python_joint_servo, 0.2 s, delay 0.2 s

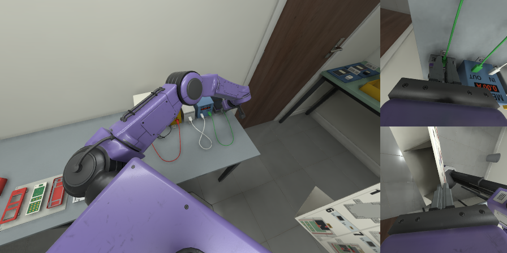R joints 153 57 5 62 7 -147 -31, 374 -596 283, -47 17 -87, -82 30 50, 2. L joints 104 -4 28 53 104 66 -103, 667 136 53, 24 29 -93, -77 64 0, 12. Torso joints 798. Base. Head 32 56. Camera 108 35 652, 47 30 -83, 53 -85 0
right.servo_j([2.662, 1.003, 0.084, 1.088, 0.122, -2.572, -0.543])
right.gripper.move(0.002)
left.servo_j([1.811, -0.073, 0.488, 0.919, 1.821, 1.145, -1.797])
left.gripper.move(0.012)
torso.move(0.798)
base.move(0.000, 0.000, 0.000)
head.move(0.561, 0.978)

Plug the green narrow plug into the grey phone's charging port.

right.servo_j([2.652, 0.992, 0.082, 1.082, 0.139, -2.577, -0.540])
right.gripper.move(0.000)
left.servo_j([1.792, -0.073, 0.478, 0.879, 1.814, 1.151, -1.819])
left.gripper.move(0.000)
